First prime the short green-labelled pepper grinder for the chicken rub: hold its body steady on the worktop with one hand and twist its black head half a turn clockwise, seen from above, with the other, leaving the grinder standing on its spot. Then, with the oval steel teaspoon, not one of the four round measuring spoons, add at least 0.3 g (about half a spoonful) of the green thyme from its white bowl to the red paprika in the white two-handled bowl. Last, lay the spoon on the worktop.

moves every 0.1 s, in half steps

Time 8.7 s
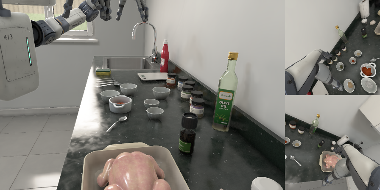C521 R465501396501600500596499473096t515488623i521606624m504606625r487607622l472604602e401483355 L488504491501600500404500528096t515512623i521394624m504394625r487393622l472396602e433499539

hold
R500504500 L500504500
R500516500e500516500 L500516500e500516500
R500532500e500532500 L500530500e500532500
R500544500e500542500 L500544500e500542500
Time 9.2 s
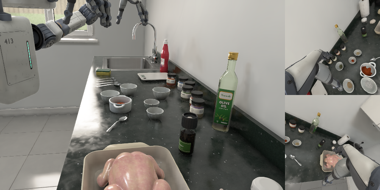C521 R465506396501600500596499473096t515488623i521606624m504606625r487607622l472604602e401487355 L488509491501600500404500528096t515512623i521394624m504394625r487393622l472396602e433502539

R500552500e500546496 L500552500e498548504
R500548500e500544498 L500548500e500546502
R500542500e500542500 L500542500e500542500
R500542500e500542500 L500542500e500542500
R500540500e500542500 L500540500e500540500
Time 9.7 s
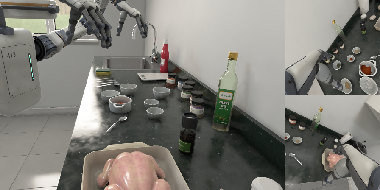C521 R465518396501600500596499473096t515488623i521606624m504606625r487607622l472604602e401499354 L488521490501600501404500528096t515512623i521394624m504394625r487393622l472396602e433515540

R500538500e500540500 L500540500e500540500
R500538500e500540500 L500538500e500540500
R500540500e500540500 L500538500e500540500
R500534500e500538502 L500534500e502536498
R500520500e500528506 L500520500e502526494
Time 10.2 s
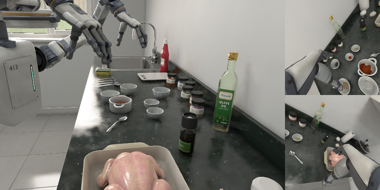C521 R465529396501600500596499473096t515488623i521606624m504606625r487607622l472604602e401510354 L488532491501600500404500528096t515512623i521394624m504394625r487393622l472396602e433526539

hold
R500500500
hold
hold
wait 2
Ri501500500r500494501l500499500
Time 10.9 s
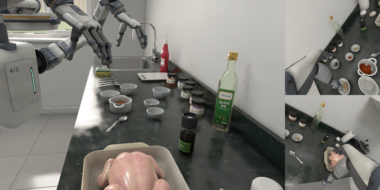C521 R465529396501600500596499473096t515488623i521606624m504606625r487607622l472604602e401511355 L488532491501600500404500528096t515512623i521394624m504394625r487393622l472396602e433527539

Ri502500500m501500500r500467498l502482507
Rm502500500r502438474l505451500
Rm502500500r502444453l507437475
Ri501500500r503468451l505455455
Rl503483458
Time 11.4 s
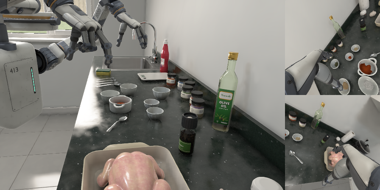C521 R465529396501600500596499473096t515488623i523605624m506606625r490540575l478538573e401511355 L488532491501600500404500528096t515512623i521394624m504394625r487393622l472396602e433527539

Rr500499490l500499479
Rl501500496
R504502498502500500500t500510501i500486501m500489500r500501496l501501497 L502502496498500500500t500490501i500510501m500511500r500511500l500508504
R514506496504502498500t500512501i500485501m500488500 L508508490494498500500t500489501i500512501m500512500r500512500l500509505
R528514492510504496500t500513501i500487500m500488500l500501498 L516516476490498502500t500493501i500506501m500511500r500511500
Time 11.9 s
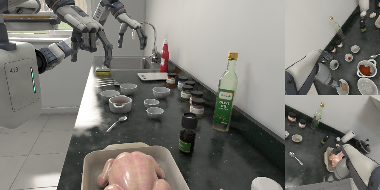C521 R466530396502600502596499472085t515496624i524594626m506598625r490540567l479539560e401512355 L489533489501600498404501527086t515504624i521403626m504402625r488402622l472402605e433527539

R546522485516508492500t500505500i500496500m500495500 L526524462484496502500t500496500i500503500l500501500
R564530481522510490500t500505500m500495500 L535532446476494502500t500491501i500504500l501501501
R578536477526512488500t500504500i500498500m500498500 L541540436470494504500t500497500i500502500
R584540475528512486500t500514501i500493500m500494500r500500498l500500498 L545544431468494504500t500491501i500503501m500503500
R584540475528514486500t500505500i500498500m500497500r500500499l501500500e518536490 L545544429468492502500t500503500i500499500m500500499
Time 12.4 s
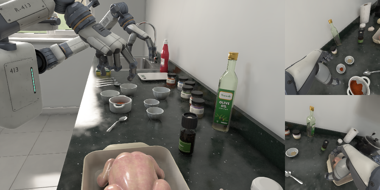C521 R487539390513596524592497462063t515509625i524586626m506589625r490540565l478539559e406521351 L500543471497596473402503522072t515495625i521408626m504408625r488406622l473405607e438530536

R584540475528514484500t500498500i500502500m500499500r501500500e518534494 L545544427466492502500m500499500
R586540477528514484500r500500501l500500501 L545544429466492504500t500505499
R586542477530514486500 L547546429468492504500
R586540477530514486500 L547546429468492502500e526516478
R584540477528512484500 L545546429466492502500
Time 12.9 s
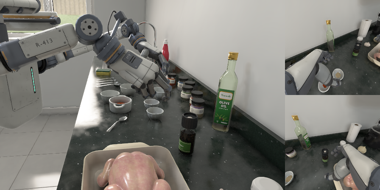C521 R511550384530583546586497449070t515504625i524589625m506589625r490540566l478539560e413532352 L512555450497583445401505514078t515500624i521407626m504406625r488406622l473405607e445535531

R586540477528514484500 L545546429466492502500
R582540479528514486500 L547548429468492504500
R574534483524512486500 L547546427468492504500
R560526485520508488500 L545546427468490502500
R540518492514506492500 L545546427468490502500
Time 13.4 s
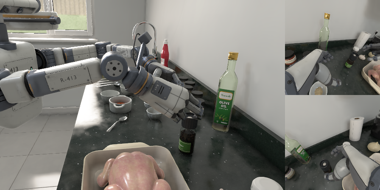C521 R530558380544568559581500441070t515504625i524589625m506589625r490540566l478539560e422542359 L525567430498563422400503505078t515500624i521407626m504406625r488406622l473405607e454544520

R522510496508504496500 L545548427466492502500e529540442
R510502498 L547548427466492502500e527544432
L545544431470492502500
L539538438474492502500
L533532450478494502500
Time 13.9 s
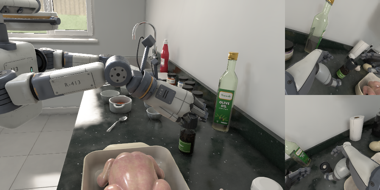C521 R532559379545566560580500440070t515504625i524589625m506589625r490540566l478539560e424544361 L536577410502538408400500498078t515500624i521407626m504406625r488406622l473405607e461557502

L524522466484496500500
L514514482492496500500
L506504494
hold
L502502500
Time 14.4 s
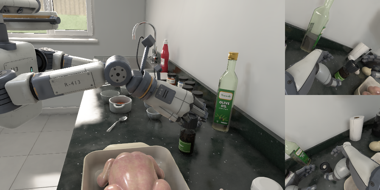C521 R532559379545566560580500440070t515504625i524589625m506589625r490540566l478539560e424544361 L539580407503533406400500497078t515500624i521407626m504406625r488406622l473405607e461563495

hold
L500500500
R502502502t500502500i500499500m500499500 L500500498t500495500i500504500m500505500r500505500l500504502
R502506504t501515499i500493500m500493499r500500498l501500498 L500500496
R504512510t500504500i500498500m500498500r501500500l501500500 L500502488
R508520514t501519499i499490500m500490499r500500498l501500499 L500504480t500496500m500501500
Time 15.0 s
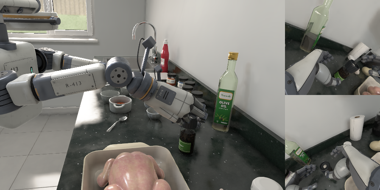C521 R533560380545566560580500440057t516513624i524585626m506585625r490540565l479539559e425544362 L539580405503533406400500497070t515496624i521410626m504411625r488411622l473409608e461563493

R512526520t499495500i500501500m500501500r500500501l500500501 L498508472t500488500i500505500m500503500
R514530520i500501500 L498510466t499500500i500501500m500501500
R512528520 L500510464t500503500
R512524516 L500510464
R510520516 L498510464
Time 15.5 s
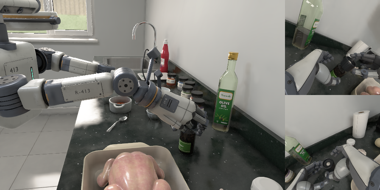C521 R536567385545566560580500440061t514509624i523585626m506585625r490540566l479539559e427548366 L538582396503533406400500497067t515494624i521412626m504412625r488411622l473409609e461565484

R508518512 L500508466
R506514508t501511500i500490500m500490501 L500506468
R504508504t501512500i500489500m500488501 L500506476
R502504502t500512500i500488500m500488500 L500504484t500489500i500509500m500511500r500510500l500511501
Rt500501500i500499500m500499500 L500502492t500488500i500511500m500512500r500512500l500512501
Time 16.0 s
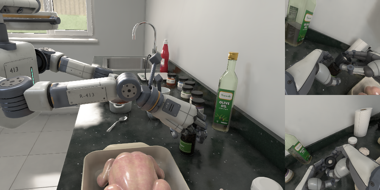C521 R538571387545566560580500440042t515518625i523575626m506575626r490540566l479539559e429549368 L538584389503533406400500497064t515493624i521413626m504414625r488413622l473412609e459566475

Rt501511498i500496499m500496498r500500498l500500499 L500502496t500489500i500510500m500512500r500512500l500511500
R500500502t502526493i499489497m500490496r500500497l500500497 Lt500490500i500511500r500510500l500509499
Rt503536488i498482496m500483494l501500497 Li500506500m500505500r500505500l500503500
R500500500r500500497 Lt500503500i500506500m500501500r500504500l500504500
Rt504536487i498478494m499479493r500500497l501501498 Lt500489498i500506499m500504499l500503500
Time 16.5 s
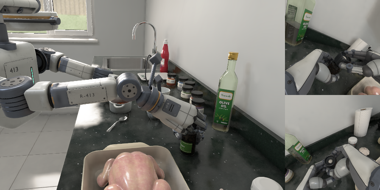C521 R538571388545566560580500440038t515522624i524574625m506575625r490540563l479539557e429549368 L538584389503533406400500497042t515483625i521426626m504425626r488427622l473425609e459566475

Rl501501498 Lt502473493i500513497m500508498r500504499
Rr500500497l500500498 Lt503460486i499519494m500511496r500505499
Rt503537486l500500498 Lt504462487
Rm500481494r500501497l500500498 Lt504461486i499522494m500514496l500504500
Lt504462487r501506499
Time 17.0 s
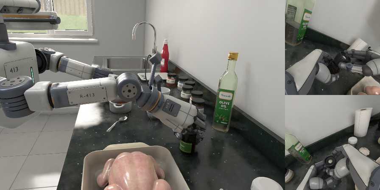C521 R538571388545566560580500440038t515521624i524574625m506574625r490540558l479540553e429549368 L538584388503533406400500497039t515481624i521427625m504426625r487428622l472430609e459566475

Rr500501498l500501498 Lt503465488i500520495m501513497r501505499
Lt503469491i500518496m501511498
Lt502474494i500514497m501509498r500504499
Rt503536487i497480495r499501499l500501499 Lt501479495i499512497m500508498r500503499
Lt501483497i499510498m500507498
Lt501486497i499508498m500506498r500502500
Ri498480495m500482494r500502499 Lt501485497r500501500
R500500500500502500500 Lt502474494i500513497m500508498r500502500
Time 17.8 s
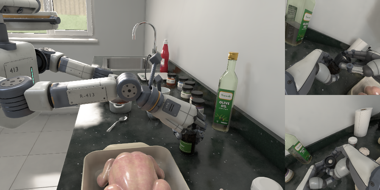C521 R538571388545566560580500440038t515521624i523574625m506574625r490542556l478542551e429549368 L538584389503533406400500497040t515482624i521428626m504427625r487428622l472432609e459566475

R500500500500504500500t503537486i498479494m500481493e500492498 Lt503462488i500520495m500512497r500505499
R500500500500510500500e496486494 Lt504459486i499521494
R498500502500522500500 Lt504459485i499522493m501514496l500501500
R496502502500536500500 Lr501506499
R496502504500546500500e500490504
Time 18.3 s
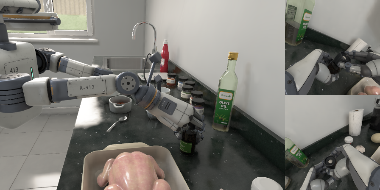C521 R538571388554566552570500428038t515521624i524574625m506574625r490543556l478542551e428545366 L538584388503533406400500497039t515481624i521428626m504427626r487428622l472433609e459566475

R498502506500552500500 Lt504461486i499522494m500514496
R498502506500556500500 Lt504462487i499521494
R498500506500558500500 Lt503464488i499520494m500513496r500505499
R500502504500556500500 Lt503466489i499519495
R500500504498548498500 Lt503467490m500512497
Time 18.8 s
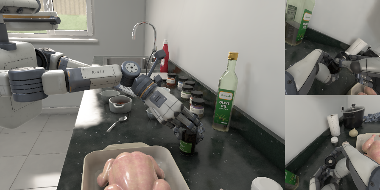C521 R538571388572566520527500404038t515521624i524573625m506574625r490543556l478542551e433544378 L538584388503533406400500497039t515481624i521427626m504427626r487428622l472433609e459566475

R500500504498536498500 Lt502468490i500518495
R500500502500522500500 Lt502469491
Lm501511497
Lt502470491
hold
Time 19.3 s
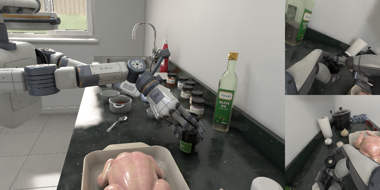C521 R538571388575566507509500400038t515521624i524573625m506574625r490543556l478542551e435544388 L538584388503533406400500497039t516481624i522428626m504427626r487428622l472433609e459566475

hold
Rt502524494i499487498m500488497 Lt502467490m500512496
Rt500504500i500498500m500498500
Rt500498500i500502500m500502500 Lt502466489i499519495
Rt500497500i500504500m500504500
Rt500493500i500508500m500508500r500499501l500499501
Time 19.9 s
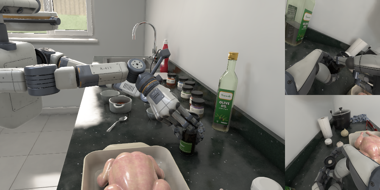C521 R538570388575566507509500400045t515517624i524576626m506576625r490543556l478542551e435544387 L538584388503533406400500497039t516481624i521428626m504427626r487428622l472433609e459566475

Rt500494500i500506500m500506500r500499502
Ri500502500m500502500r500498506l501498505
Rt500499500r500499504l501499503
Rt500501500r500499507l501499506
Rt500502500r500499505
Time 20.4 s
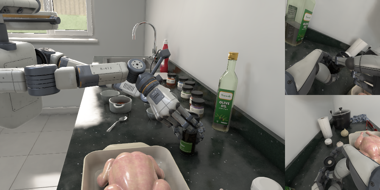C521 R538571388575566507509500400053t515512624i524580626m506580625r490541563l479540557e435544388 L538584389503533406400500497039t516481624i521428626m504427626r487428622l472433609e459566475

Rl500499504
hold
R502500498500492500500r500500501
R502500496500476500500
R500502492500454500500
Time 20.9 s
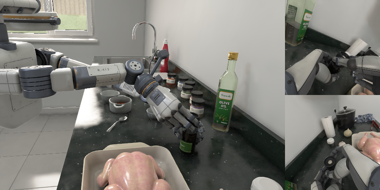C521 R538571388574566516521500402052t515513624i524580626m506580625r490540566l478539559e434544383 L538584389503533406400500497039t516481624i521428626m504427626r487428622l472433609e459566475

R502502492502432502500 Lt500466489i499519495r501505499
R502502490502424502500
R502498492502434498500e473508448
R504498494500448498500e486504478
R504496494500460498500t500510500i500490500m500491500
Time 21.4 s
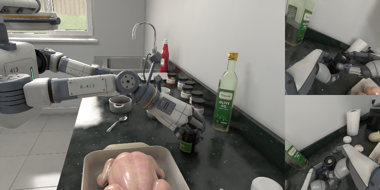C521 R538571388554566552569500428051t515513624i524580626m506580625r490540566l478539559e428547366 L538584388503533406400500497039t516481624i521428626m504427626r488428622l472433609e459566475

R504498498500472500500t500512500i500488500m500488500
R502500500500484500500t500503500i500498500m500499500
R500500502500492500500t501515497i499494498m500496498r500500499l501500499
Rt503530491i498487496m499489495r500500497l501500497
Rt504538486i498480495m499482494
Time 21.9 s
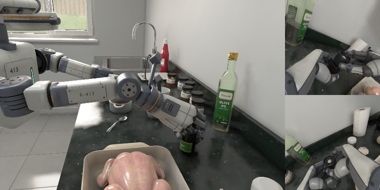C521 R538571387546566560579501438038t515521624i524575625m506574624r490540564l479539558e428549367 L538584389503533406400500496039t516481624i521428626m504427626r488429622l472433609e459566475

R500500500r500500497
Rt504537486i498478494m500481494r500500497l501501497
R500500500500502500500
R500500500500508500500r500500497
R498500502498518500500i497478494r500500497l500500498
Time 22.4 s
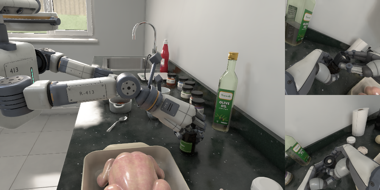C521 R538571388549566557576500435038t515521624i525574625m506573625r490540560l479540554e428548367 L538584389503533406400500497039t516481624i521428626m504427626r488428622l472433609e459566475

R496502504498534500500e498492494
R496502504500546500500
R498502506500556500500t504538486r500501498l500501499
R500502506498562500500
R500500506498562498500
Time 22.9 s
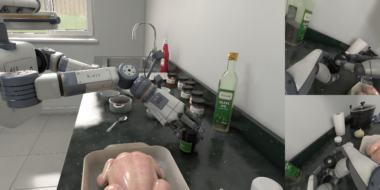C521 R538571388569566529539500408038t515521624i524574625m506573625r490541557l479541552e430545371 L538584389503533406400500497039t516481624i521427626m503427626r488428622l472433609e459566475

R500500506498558498500r499501499l500501499 Lt500466489m501513496
R500500504500544500500
R500500502500530500500
Rr500502499
R500500498498506500500
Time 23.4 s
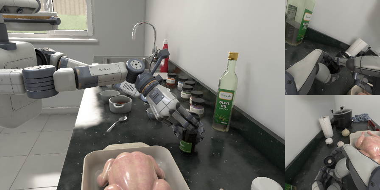C521 R537571389575566509511501401037t514521624i524574625m506573625r490543556l478542551e435545386 L538584389503533406400500497039t516481624i521427626m504427626r488428622l472433609e459566475

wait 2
Rt504528492i498485497m499487496
Rt501508498i499496499m500496499
Rt500499500i500501500m500501500
Rt500497500i500503500m501503500
Rt500495500i500506500m500506500
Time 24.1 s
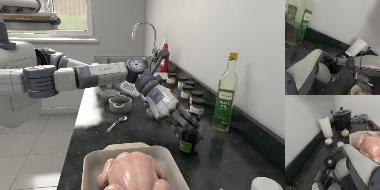C521 R537570388575566508510500401043t513517624i524576625m506576625r490543556l478542551e435545386 L538584388503533406400500497039t516481624i521427626m504427626r488428622l472433609e459566475

Rt501493500i500508500m500509500r500500503l501498503
Rt502494500i500503500m500505500r500498506l501498506 Lt499467490
Rt501498500m500501500r500496505l500499504
Rt501501500m500498500r500498505l500499502
Rr500501503l500500502
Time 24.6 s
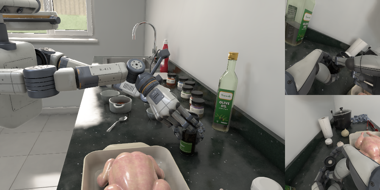C521 R538571388575566508510500401053t515513624i524580625m506581625r490540562l478539556e435545386 L538584389503533406400500497039t515481624i521428626m504427626r488428622l472433609e459566475

Rr500501503l500500503
R502500500500498500500t500501500r500500502
R502500498500494500500
R500502494500478500500r500499501l501500501e491494456
R500502494500458500500
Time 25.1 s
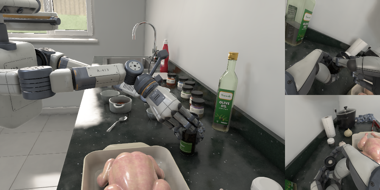C521 R538571388574566516522500402052t515514624i524580625m506580625r490540565l479539559e434545382 L538584389503533406400500497039t515481624i521428626m504427626r488428622l472433609e459566475

R502502492502436502500r500500501
R504504492502422502500e465506420
R502498492502432500500
R502494494500448498500
R504498496500458498500t500507500i500493500m500493500
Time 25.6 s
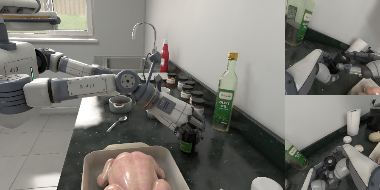C521 R538571388552566554572500430051t515514624i524580626m506580625r490540566l479539559e428547366 L538584389503533406400500497039t515481624i521428626m504427626r488428622l472433609e459566475

R504500496500470498500t500512500i500488500m500489500
R502500500500482498500t500508500i500492500m500492500
Rt500509499i499497499m500498499r500500499l500500499
Rt502525494i498490497m500492497r500500497l500500497
Rt503538487i498483495m499485494
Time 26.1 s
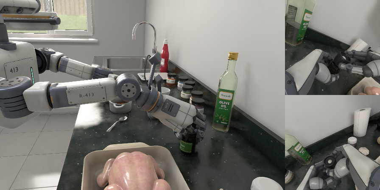C521 R538571388546565560579500439039t515520624i523574625m506574625r490540564l479540558e428549367 L538584389503533406400500496039t515481624i521428626m504427625r488428622l472433609e459566475

R500500500t503537486i498481495m499484494r500500497
Rt503538486i498479495m499481494r500500497l501501498
Rm500481494l501501498
R500500500500508502500i498478494r500500497l500501498
R500502500500518502500r500500497l500500498
R498502502498532502500
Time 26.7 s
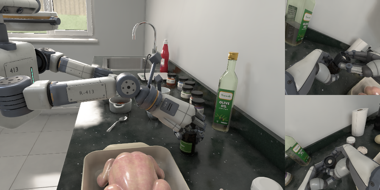C521 R538571388550566557575500434038t515521624i523574625m506573625r490540560l479541554e428548367 L538584389503533406400500497039t515481624i521428626m504427625r488428622l472433609e459566475

R496502504498544500500i498479494r500501497l500501498 Lt501466489
R496502506500552500500
R498502506500560500500
R500502506498564498500r499501499l500501499
R500502506498562498500
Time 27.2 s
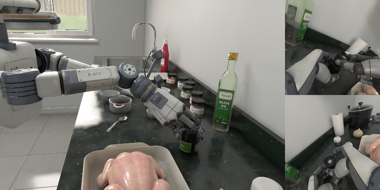C521 R538570388570566527536500407038t515521624i524573625m506573625r490541557l478542552e431544374 L538584388503533406400500497039t515481624i521428626m504427626r488428622l472433609e459566475

R500502504498550500500
R500500502498534500500t504539485r500502499
R500502500500518500500
hold
hold
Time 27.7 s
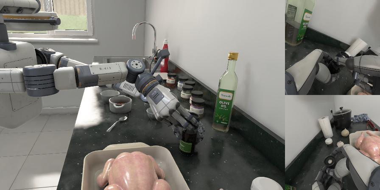C521 R537570389575565508510501401038t514521624i524574625m506573625r490543556l478542551e435544386 L538584388503533406400500497039t515481624i521428626m504427626r488428622l472433609e459566475

Rt504533489i498482496m499484495
Rt501515497i499493499m500493498
Rt500499500i500501500m500501500
Rt500497500i500503500m500503500
Rt500496500i500505500m500505500
Rt501493500i500507500m500508500r500498504l501498502
Ri500503500m500504500r500499503l500499503
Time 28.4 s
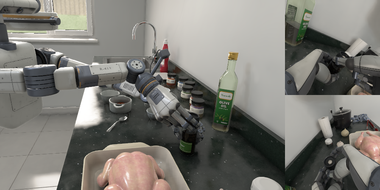C521 R538571388575565508510500400051t514514624i524580626m506580625r490542558l479541552e435544387 L538584389503533406400500497039t515481624i521428626m504427626r488428622l472433609e459566475

R500500500t501497500m500501500r500498507l501498505
Rt500501500r500500504l500499503
Rr500500504
Rr500500502l500500502
Rr500500502
R502500500
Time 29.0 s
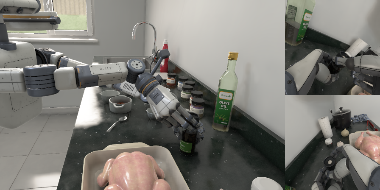C521 R538571388575566508510500400051t515514624i524580626m506580625r490541564l478540557e435544387 L538584389503533406400500497039t515481624i521428626m504427626r488428622l472433609e459566475

R502500498500490500500r500499501l500500501
R500502496500474500500r500499501l500500501
R500502492500452500500r500499501
R502502492500434502500r500499501
R502500492502434502500l501499501
